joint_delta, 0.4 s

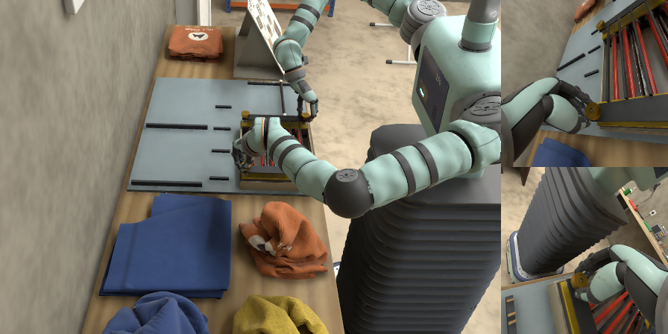R joints 94 76 -117 113 -59 58 58, 342 -241 79, 0 0 -100, -60 80 0, 16, tips 4 25 104, 22 53 105, 5 54 105. L joints 75 38 -76 90 79 -51 33, 530 2 80, 0 -1 -100, -60 80 -1, 4, tips 4 -34 102, 21 -55 106, 5 -46 104. Torso joints 258. Base. Camera 562 979 927, -4 -75 -66, -100 1 5

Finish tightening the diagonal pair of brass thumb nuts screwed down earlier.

R499502500501501496502507t501496500i500503500m500504500 L501500499503500497504507t499503499i500497499m500495500 B500500500
